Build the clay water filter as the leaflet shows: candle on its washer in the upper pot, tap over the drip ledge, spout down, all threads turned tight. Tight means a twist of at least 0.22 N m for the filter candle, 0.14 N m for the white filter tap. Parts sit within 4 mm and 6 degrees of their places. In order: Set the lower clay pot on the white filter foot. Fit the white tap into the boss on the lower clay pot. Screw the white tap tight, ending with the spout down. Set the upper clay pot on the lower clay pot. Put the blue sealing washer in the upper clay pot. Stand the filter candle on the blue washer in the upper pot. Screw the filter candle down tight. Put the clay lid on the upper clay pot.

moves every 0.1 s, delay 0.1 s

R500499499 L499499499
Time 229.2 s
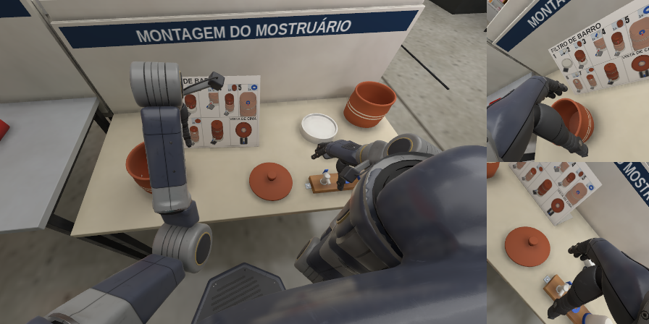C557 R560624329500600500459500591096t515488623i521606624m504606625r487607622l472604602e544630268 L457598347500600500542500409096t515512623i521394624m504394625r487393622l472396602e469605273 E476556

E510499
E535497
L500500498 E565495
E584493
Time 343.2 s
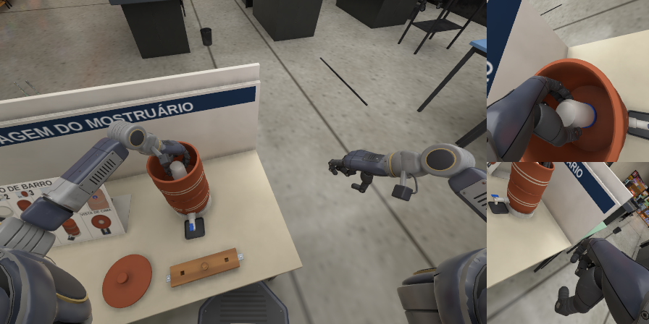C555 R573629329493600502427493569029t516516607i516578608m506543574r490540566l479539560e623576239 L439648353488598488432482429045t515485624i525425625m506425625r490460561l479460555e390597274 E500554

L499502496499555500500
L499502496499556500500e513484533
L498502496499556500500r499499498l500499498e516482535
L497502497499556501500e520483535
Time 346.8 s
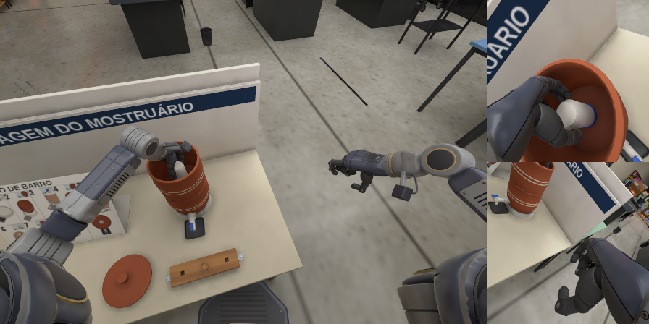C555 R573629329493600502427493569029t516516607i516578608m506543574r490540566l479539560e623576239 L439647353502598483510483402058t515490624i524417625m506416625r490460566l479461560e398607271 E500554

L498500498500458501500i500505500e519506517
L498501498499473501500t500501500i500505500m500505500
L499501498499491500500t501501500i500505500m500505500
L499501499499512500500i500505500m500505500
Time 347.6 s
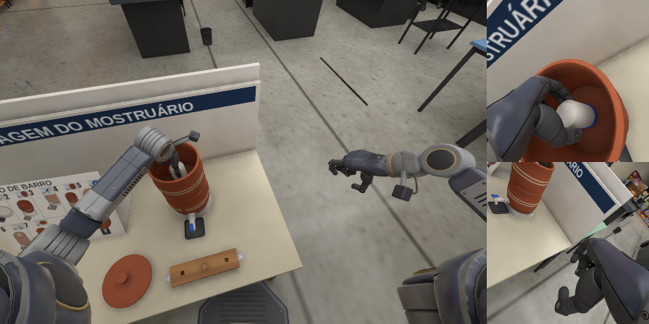C555 R573629328493600502427493569029t516516607i516578608m506543574r490540566l479539560e623575239 L439648353505598484532483407048t515487624i524424625m507424625r490460566l479461560e401609272 E500554

L501502498500556500500i499516497r500500497l501500497
L501503498500555499500t502469492i498518496m500516495r500500497
L501502498499553499500l500500497
L500502497499554500500t502468492m500516496r500500497l500500498
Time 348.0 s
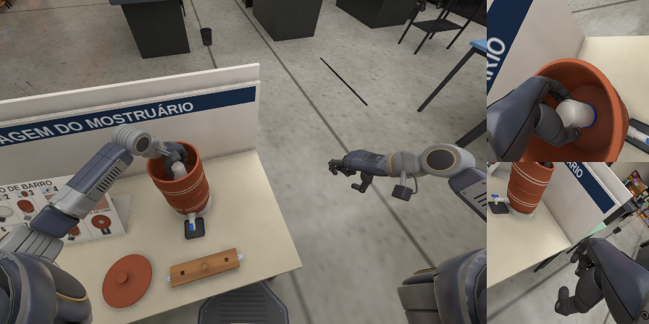C555 R573629329493600502427493569029t516516607i516578608m506543574r490540566l479539560e623576239 L439648353491598485453483414045t515485624i524424625m506425625r490460562l479461556e393601271 E500554

L500502497499555500500e501482525
L499502497499555500500r500499497l500499498
L499502496499556500500
L498502496499556501500e515483535
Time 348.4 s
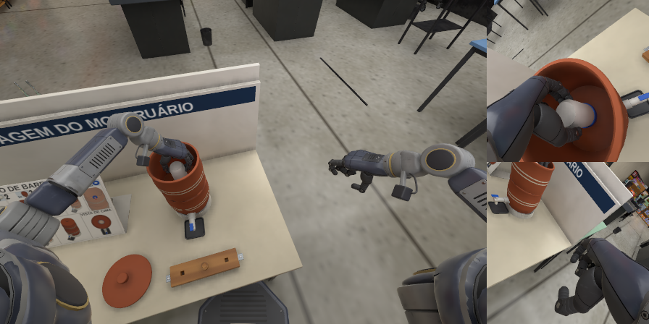C555 R573629329493600502427493569029t516516607i516578608m506543574r490540566l479539560e623576239 L439648353483598496404483476045t516485624i523425625m506425625r490460559l479461554e392594281 E500554

L498502497499556501500t501468492r499499498l500499499e518481535
L497502497499556501500
L497502497499556501500
L496502498500556501500r500499499l500499499e522483528
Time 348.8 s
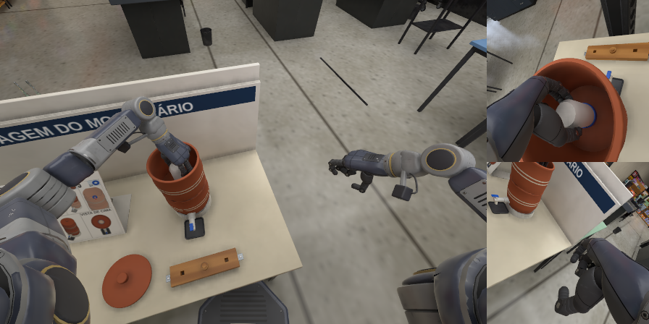C555 R573629329493600502428493569029t516516607i516578608m506543574r490540566l479539560e623575239 L439648352486598510419483556045t516485624i523425625m506425625r490459557l479459552e399586295 E500554

L496502498500556501500e519483523
L496502499500551501500e516488517
L497502500499544501500e513491512
L498502500500529501500
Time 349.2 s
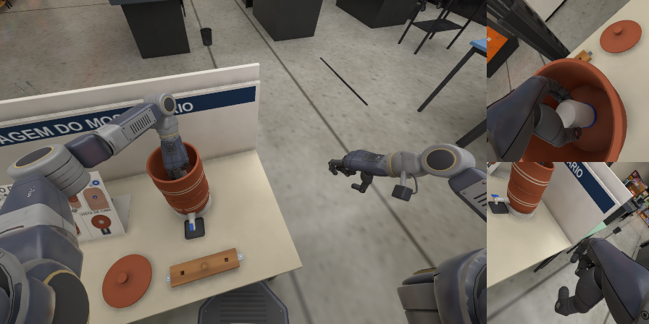C555 R573629329493600502427493569029t516516607i516578608m506543574r490540566l479539560e623575239 L439648352498598518486482597045t515485624i523425625m506425625r490458556l478458551e406580304 E500554

hold
L499502500500502501500
hold
Lt501471493i499515497m500514496r500499500
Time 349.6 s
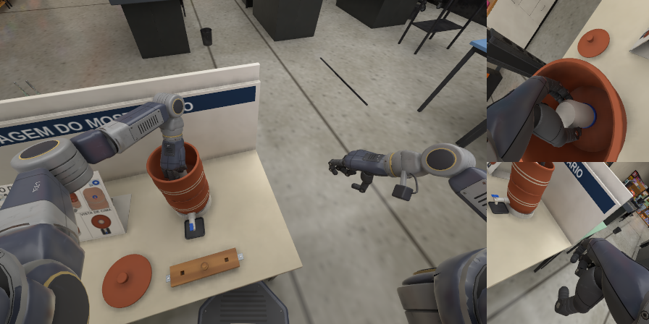C555 R573628329493600502427493569029t516516607i516578608m506543574r490540566l479539560e623575239 L439648352502599517511483598045t515485624i523425625m506425625r490458556l478458551e408578306 E500554

L499501500t500487498i500507499m500506499
L499499500t500501500i500499500m500500501r500501500
Lt500502500i499498500m500498500r500501500
L499499499t500503500i499497500m500498500
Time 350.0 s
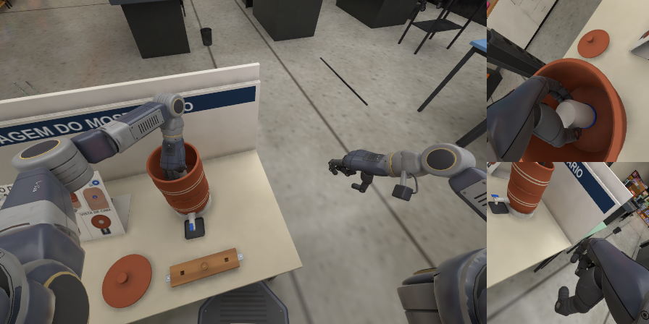C555 R573628329493600502427493569029t516516607i516578608m506543574r490540566l479539560e623575239 L439648352502599517511483598047t515486624i524424625m506424625r490457556l478458551e408578306 E500554

L499499499501489501500t500504500i500497500m500497499
L500499499501474500500t500505500i500494500m500494500r500501502l500501501
L501499499500461500500t500503500m500494500r500501506l501502505e494508492
L501499499500452500500t500501500i500497500m500497500r500501506l500501504
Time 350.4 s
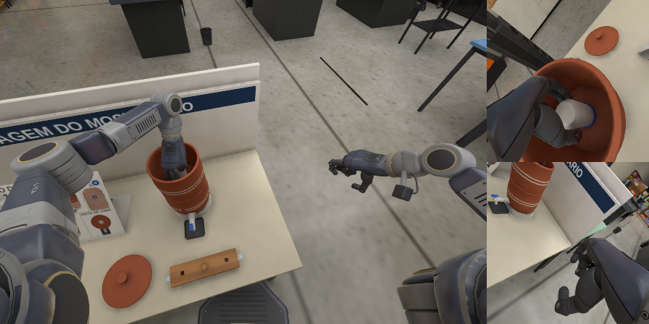C555 R573628328493600502427493569029t516516607i516578608m506543574r490540566l479539560e623575239 L439648352499598518493482598055t515490624i523419625m506420625r490458556l478458551e407580304 E500554

L501500499500449500500t500499500l500501503e485512483
L501500499500448500500r500500502l501502503
L501499500501448500500r500500502l501502503e481514476
L500499500501448500500r500500502
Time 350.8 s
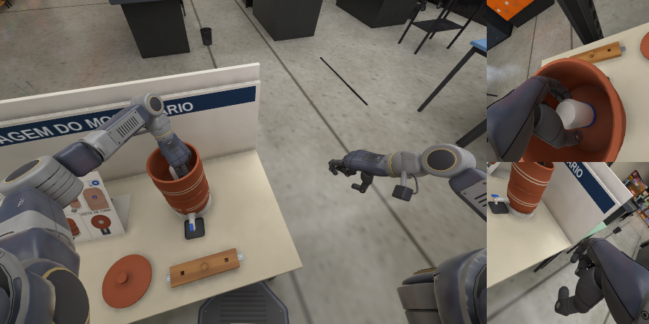C555 R573628328493600502428493569029t516516607i516578608m506543574r490540566l479539560e623575238 L439648352487598511427482566059t515490624i523416625m506416625r490459562l478461556e401585297 E500554

L500500500500448500500r500500502e483515471
L500500501500448500500r500500502l500499501
L499499501500448500500
L499499500501447500500l500499501e490512472
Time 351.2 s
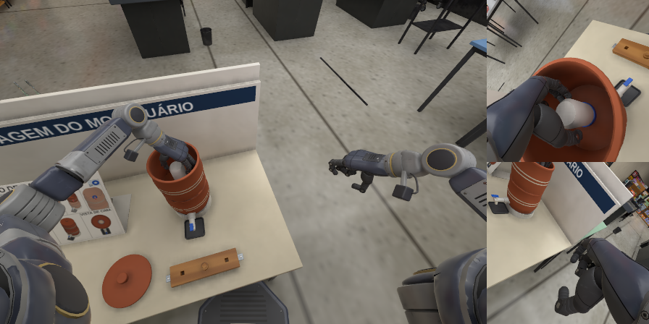C555 R573628328493600502427493569029t516516607i516578608m506543574r490540566l479539560e624575239 L439648352482598499402482494059t515490624i523416625m506416625r490460565l479462558e394592284 E500554

L499500500501447500500l500500501
L499500500500448499500
L499500500500448499500
L499500500500448500500
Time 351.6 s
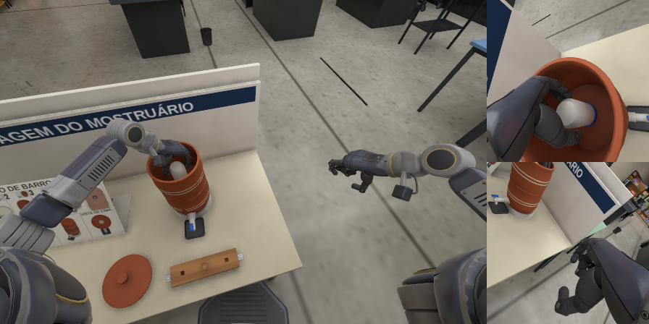C555 R573629329493600502427493569029t516516607i516578608m506543574r490540566l479539560e623575239 L439648353488598487436482425059t515490624i523416625m506416625r490460566l479461559e391598273 E500554

L498499500500448500500
L498499499500448500500t500498500i500502500m500501500e516514505
L498500499500452501500t500495500i500505500m500505500
L498500499500459501500
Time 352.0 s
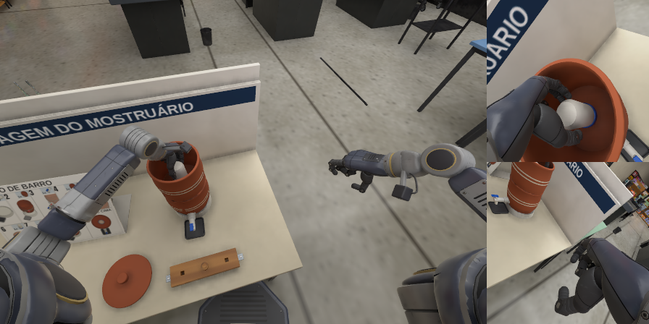C555 R573629329493600502427493569029t516516607i516578608m506543574r490540566l479539560e623575239 L439648353502598482508482402058t515490624i523417625m506416625r490460566l479461559e396605271 E500554

L498500498500473501500t500495500i500505500m500505500
Lt501501500i500505500m500505500
L499501499500510500500t501501500i500505500m500505500e494495499
L501501500499528500500i500499500m500505500
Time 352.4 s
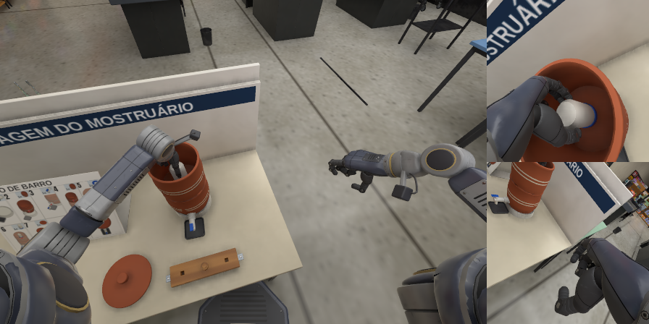C555 R573629329493600502427493569029t516516607i516578608m506543574r490540566l479539560e623575239 L439648352508599485547483413050t514487624i523422625m506422625r490460566l479461559e401608274 E500554

L502502499499542500500t501490499i500503499m500502499
L502503498500552500500t501477497i500508499m500507498r500500497l500499498e480484492
L502502497500554499500t502466492i499516497m500512496l501500497
L502501497500553499500t502467492m500514496l501499497
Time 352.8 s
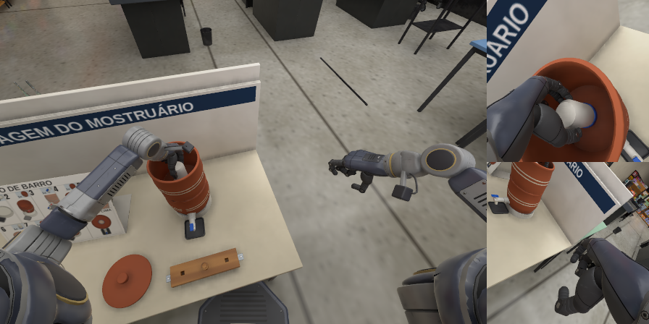C555 R573629329493600502427493569029t516516607i516578608m506543574r490540566l479539560e624576239 L439648353497598482491482402047t515486624i524423625m506424625r490460565l479461559e394603271 E500554

L501502498499552500500t502467491i498519496m500516495r500500497l501499498
L501502498499552500500l501500498
L501502497499553500500m500516496r500500497l500500498
L500502496499554500500t501467491r500500497l500500498
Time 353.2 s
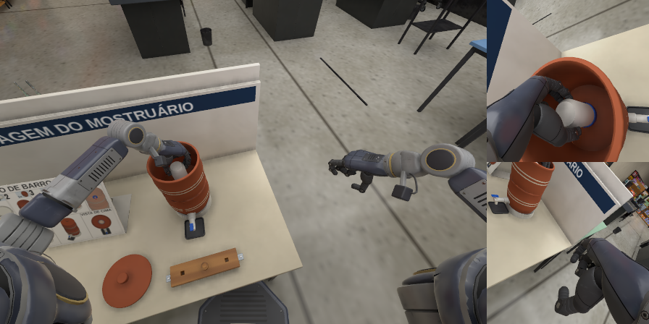C555 R573629329493600502427493569029t516516607i516578608m506543574r490540566l479539560e623576239 L439649353486598489424482438045t515484624i524424625m506425624r490459561l479460556e390596275 E500554

L499502496499556500500e511484532
L499502496499557500500r500499497l500499498e515482535
L498502496499557501500e520483535
L498502496499557501500e523484534
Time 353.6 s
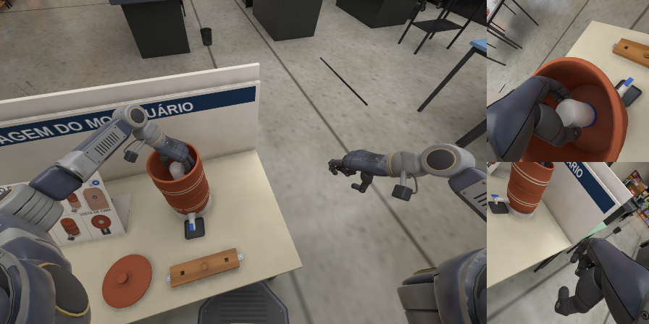C555 R573629329493600502427493569029t516516607i516578608m506543574r490540566l479539560e623575239 L439648352483598503403483515045t515484624i524424625m505425625r491459559l479460553e395589288 E500554

L497501497499555501500r499499499l500499498e523485530
L497501497500548501500
L497502498500539501500
L497502498499530501500r500499499
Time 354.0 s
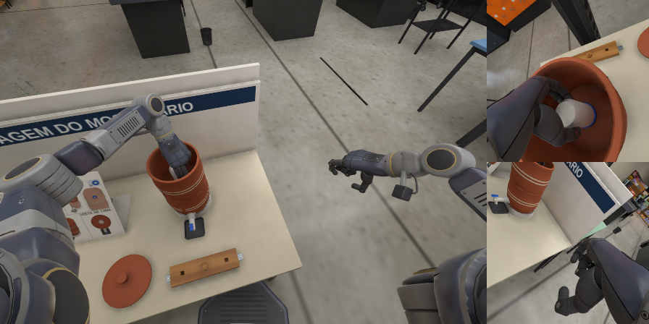C555 R573629329493600502428493569029t516516607i516578608m506543574r490540566l479539560e623575239 L439648352491598515444482581045t514484624i524424625m505424625r490458557l478459551e403583299 E500554

L498502499500523501500e510492511
L498502499500517501500
L498502499500513501500
L498502499500510501500
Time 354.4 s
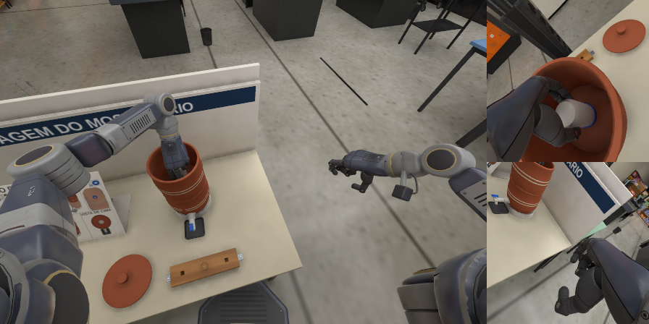C555 R573629329493600502427493569029t516516607i516578608m506543574r490540566l479539560e623575239 L439649352497599517477483596045t514484624i524424625m505425625r490457556l478458551e406580304 E500554

L498502499500507501500
hold
hold
L498502499501510501500
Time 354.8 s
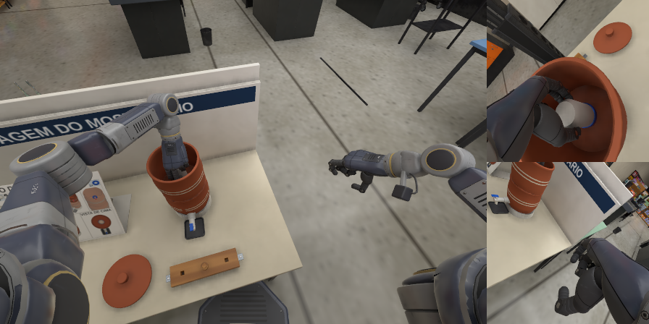C555 R573629329493600502427493569029t516516607i516578608m506543574r490540566l479539560e623575239 L439649352498599517487483598045t514484624i524424625m505425625r490457556l478458551e407579304 E500554

L498502499501518501500
L498502499500513501500
L498502499500505501500
hold
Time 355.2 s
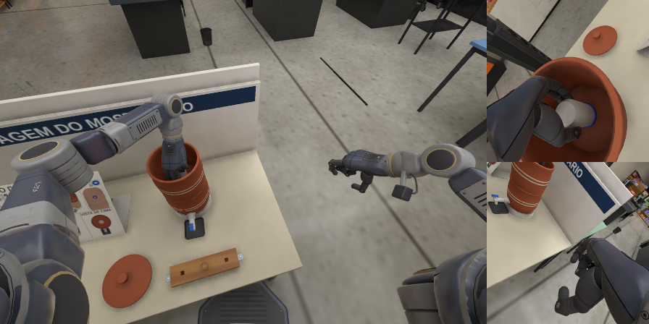C555 R573629329493600502427493569029t516516607i516578608m506543574r490540566l479539560e623576239 L439649352501599517503483598045t515484624i524424625m505425625r490457556l478458551e408579305 E500554

hold
L498502499500508501500
L497502499500515501500t499467491m501515496
L498502499500511501500
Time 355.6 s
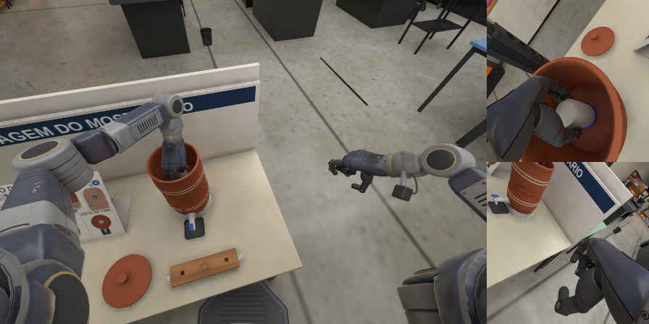C555 R573629329493600502427493569029t516516607i516578608m506543574r490540566l479539560e623575239 L439649352502599517508483598045t516484624i524424625m505425625r490457556l478458551e408578305 E500554

hold
hold
L497500499t497475494i499514498m501511497
L498498499t499491499i500505499m500504499
L498498499t500501500i500499500m500499500
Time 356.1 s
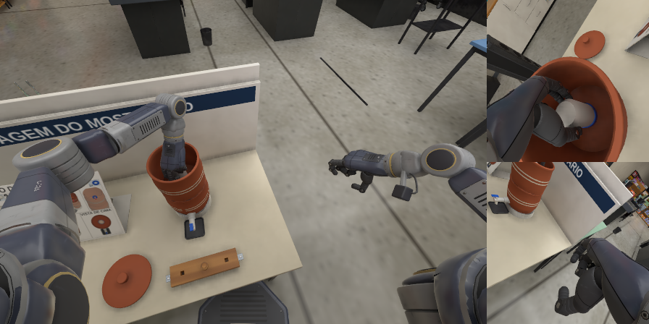C555 R573629329493600502427493569029t516516607i516578608m506543574r490540566l479539560e623575239 L439649352504599517517483597045t516484624i524424625m505425625r490457556l478458551e408578306 E500554

L498498499501499501500t500502500i500498500m500498500
L499498499501488501500t500503500i500497500m500497500e499498500
L500498499501475500500t500504500i500496500m500497500
L500499499500466500500t500505500i500494500m500494500r500500503l500501504
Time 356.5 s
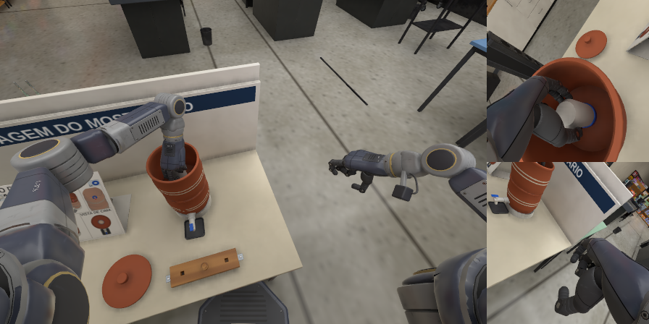C555 R573629328493600502427493569029t516516607i516578608m506543574r490540566l479539560e623575239 L439648352501598517510483598051t516487624i524421625m505422625r490457556l478458551e408578305 E500554

L500500499500460500500t499503500i500497500m501495500r500501504l500501503
L501500499500458500500t499501500m501497500r500502507l501502506e489509488
L501500499500458500500t499494500i500505500m501505500r500502508l501502506
L501500499500463500500m500505500r500501506
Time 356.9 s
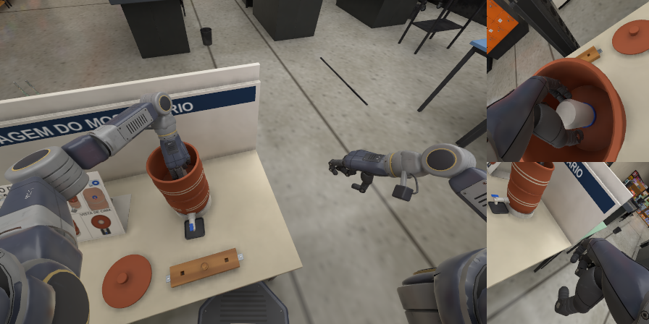C555 R573628328493600502427493569029t516516607i516578608m506543574r490540566l479539560e623575238 L439648352491598515454482587059t516491625i524416625m506416625r490459560l478460554e404581301 E500554

L500499499501470500500i500505500m500505500
L500499499501483500500t500496500i500505500m500505500
Lt500501500i500505500m500505500e498499498
L500500499500499500500t501499500i499500500m500501500
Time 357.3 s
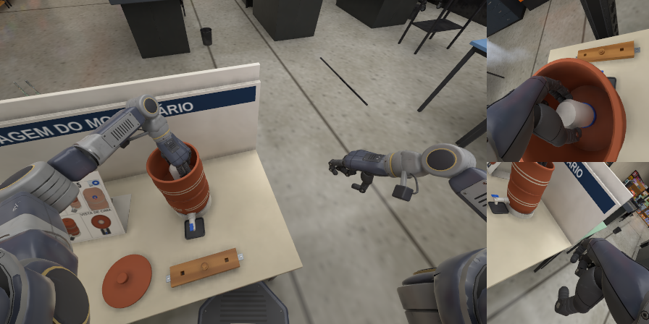C555 R573628328493600502427493569029t516516607i516578608m506543574r490540566l479539560e624575239 L439648352485598510421482559050t514486625i524422625m506421625r490460566l479461559e400585296 E500554

Lt501487498i499505499m500505498r500500499l500499499
L499502499t503473495i499510498m500510497r500500497l500500498
L499504499500502499500t503465491i499516497m499515495l501500497
L499503498500513500500r500500497l501500497
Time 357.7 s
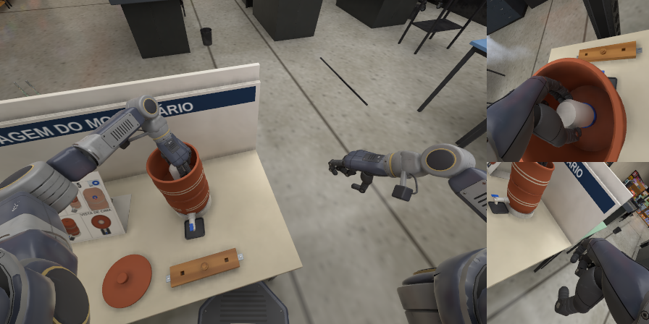C555 R573629328493600502427493569029t516516607i516578608m506543574r490540566l479539560e623575239 L439648352485598510421482559047t514485624i524423625m506423625r490460565l479461558e400585296 E500554

L499503497500522500500t503466491i498517497m499516496r500500497
L499503498500517500500r500500497l501499498
Lt498466491m501514497r500500497l500500498
Lt495466491r500500497l500500498
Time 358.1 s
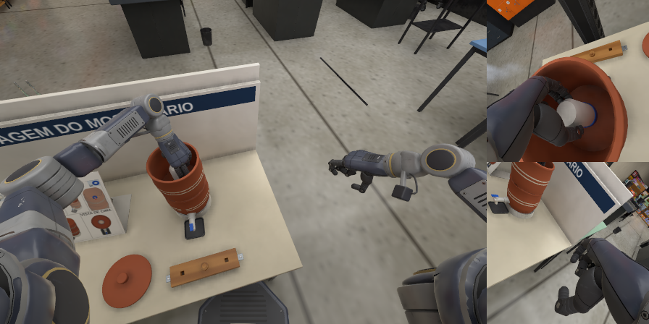C555 R573629328493600502427493569029t516516607i516578608m506543574r490540566l479539560e623576239 L439648352489598513435483574045t520484624i523423625m505425624r490460561l479461555e402584298 E500554

hold
Lt497474494i500513498m501510497l500500499
L497505497499503501500t498491499i500504500m500504499r500500501
L496505496499504501500t500501500i500499500m500499500l500500501
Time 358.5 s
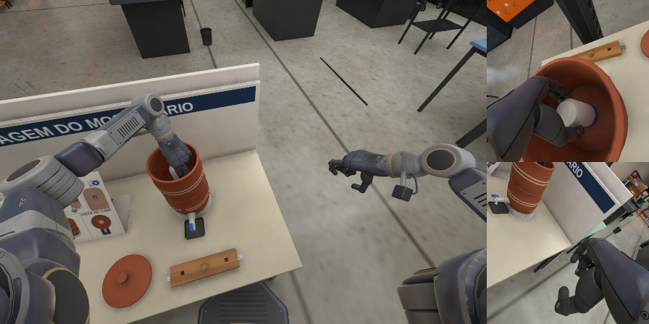C555 R573629329493600502427493569029t516516607i516578608m506543574r490540566l479539560e623576239 L439648352489598513435483574045t520484624i523423625m505425625r490460559l479461553e402584299 E500554

L496494496t500502500i500498500m500498500
L497480497t500503500i500496500m500496500e495488502
L498466498t501503500i500495500m500496500
L499459498t499501500i500499500m501499500r500500502l500500502
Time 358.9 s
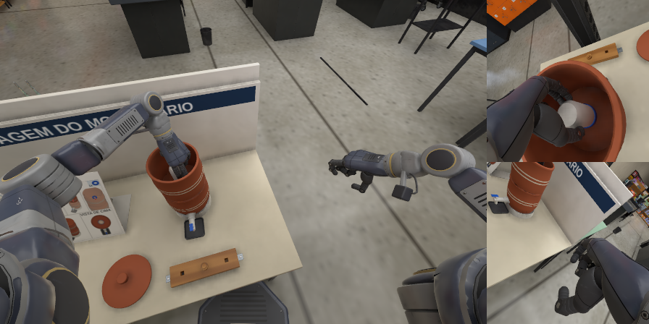C555 R573629328493600502427493569029t516516607i516578608m506543574r490540566l479539560e623575238 L439645351489598513437483576050t520487624i523421625m505422625r490460560l479461554e401582298 E500554

L500459496500501501500t498499500i500502500
L498465490500501503500t496498500r500499503l500500504
L493477473500501507500t496498500i500501500r500499503e482482490
L486490455500503512500r500500502l501501502e472472481
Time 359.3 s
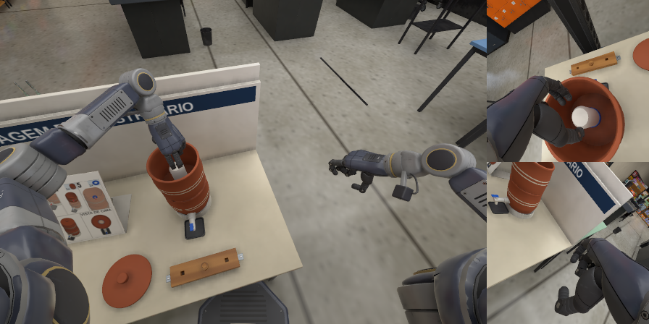C555 R573628328493600502428493569029t516516607i516578608m506543574r490540566l479539560e623575239 L438628350487598513439481577052t519488624i523421625m506421625r490460562l478461556e398575299 E500554

L481505444499504513500t498499500r500500502l500500502e471478474
L478518441499504512500t499499500e475492471
L476528445499503510500m501500500r500500502l500500501e479505469
L476535450498503507500e482512467
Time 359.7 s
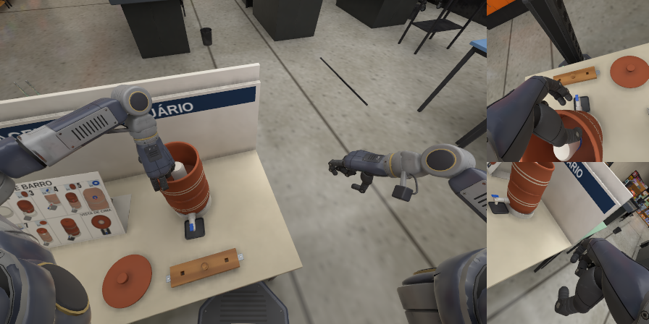C555 R573629328493600502427493569029t516516607i516578608m506543574r490540566l479539560e623576239 L430629328469594515447470580050t516486624i523421625m506421625r490459565l478461559e385567287 E500554

L476541455498503503500e485514466
L476545459498503501500
L475546461498503499500
L473546463498502496500e493522457
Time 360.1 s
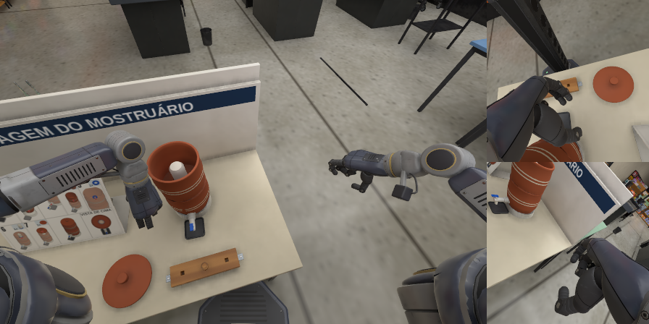C555 R573629329493600502427493569029t516516607i516578608m506543574r490540566l479539560e623575239 L419647307463592514453469583050t515486624i523421625m507421625r491459566l479461560e378573272 E500554

L472547464499502494500e495520455
L471547465499502493500e497513459
L469546465499502491500
L467545466499501490500
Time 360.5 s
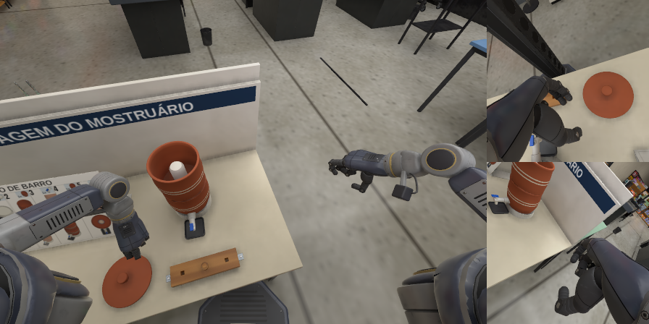C555 R573628329493600502427493569029t516516607i516578608m506543574r490540566l479539560e624575239 L408668292471595513454474585050t515486624i523421625m507421625r491459566l479461560e376581253 E500554

L466543467499501490500
L466538469499501490500
L471529475499501491500
L479519483500501494500
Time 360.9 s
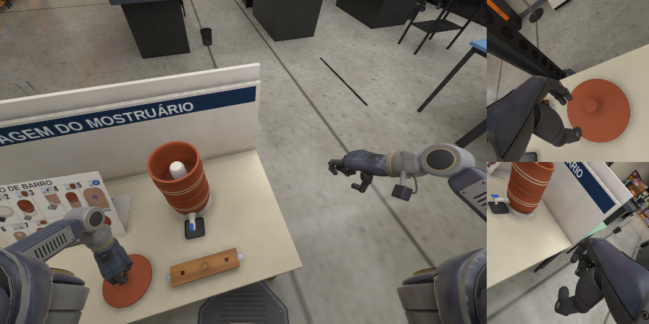C555 R573629329493600502427493569029t516516607i516578608m506543574r490540566l479539560e624576239 L393687277486598512452483586050t515486624i523421625m507421625r491459566l479461560e378586239 E500554

L490509491500501497500
L497502497500500499500
hold
hold
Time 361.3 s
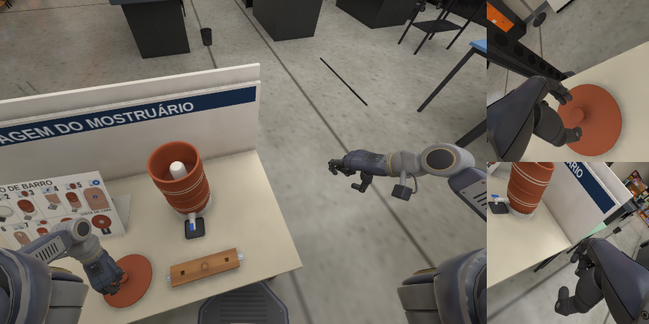C555 R573629329493600502427493569029t516516607i516578608m506543574r490540566l479539560e624576240 L388693273493599512451486586050t515486624i523421625m507421625r491459566l479461560e379588236 E500554

hold
hold
L500500499
L500501499
hold
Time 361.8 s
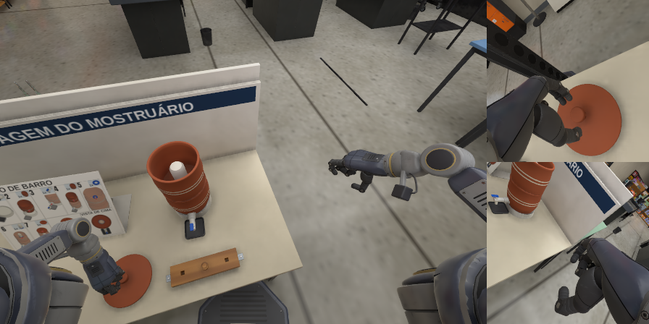C555 R573629329493600502427493569029t516516607i516578608m506543574r490540566l479539560e624576239 L388693273493599512451486586050t515486624i523421625m507421625r491459566l479461560e379588236 E500554

hold
hold
L504507499
L507514499500499500500
L506519499
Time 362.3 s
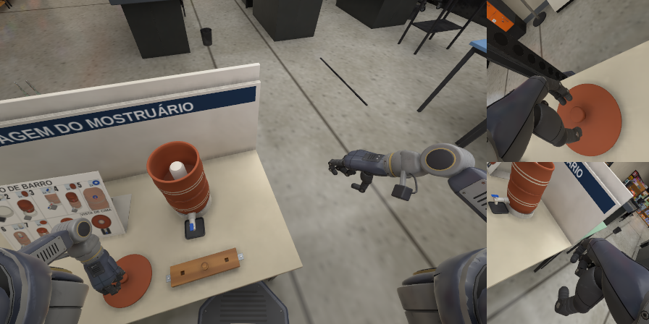C555 R573629329493600502427493569029t516516607i516578608m506543574r490540566l479539560e624576239 L388694273493599512451486586050t515486624i523421625m507421625r491459566l479461560e380589237 E500554

L503521498
L501519499
L500516499
L500512499
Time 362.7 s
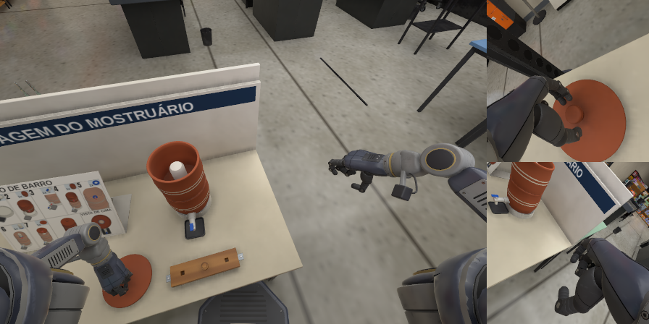C555 R573629329493600502427493569029t516516607i516578608m506543574r490540566l479539560e624576239 L390703273493599512451486586050t515486624i523421625m507421625r491459566l479461560e383595239 E500554

L500509499
hold
L500501499
Lt500496500i500504500m500504500e498498502
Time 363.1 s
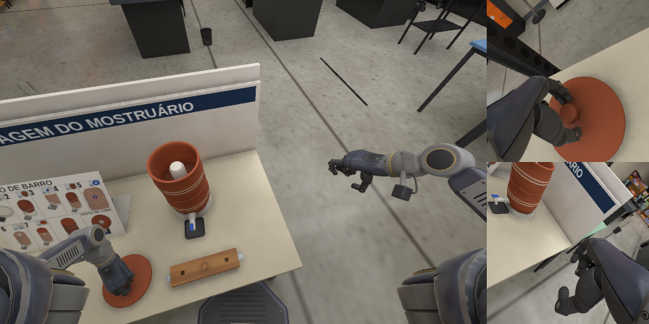C555 R573629329493600502427493569029t516516607i516578608m506543574r490540566l479539560e624576239 L390707273493599512451486586050t515486624i523421625m507421625r491459566l479461560e384598241 E500554

Lt500495500
Li500505500m500504500
L500500500501499499500t500496500i500504500m500504500
Lt499496500i500504500m500504500
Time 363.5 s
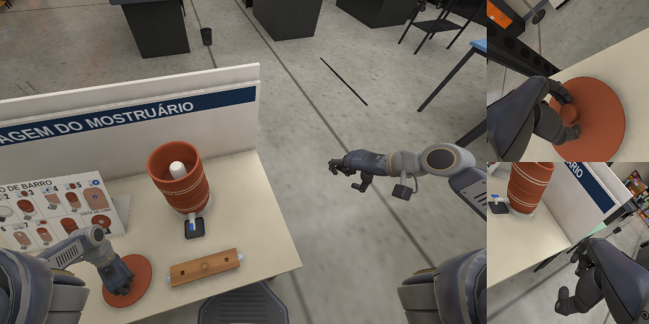C555 R573628329493600502427493569029t516516607i516578608m506543574r490540566l479539560e624575239 L390707272493599512451486586042t516482624i523424625m507425625r491459566l479461560e384597241 E500554

L500500499500500500500t499496500i500504500m500504500
Lt500496500i500504500m500504500
Lt500496500i500504500m500504500
Lt500499500i500504500m500504500
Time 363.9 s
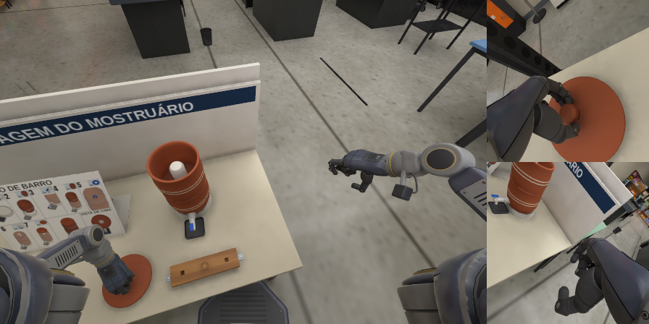C555 R573628329493600502427493569029t516516607i516578608m506543574r490540566l479539560e624575239 L390707273493599512450486586034t515478625i523428625m507430625r491459566l479461560e384597241 E500554

Lt500501500i500504500m500504500
Li500505500m500504500
Li500505500m500504500
Li500505500m500500501
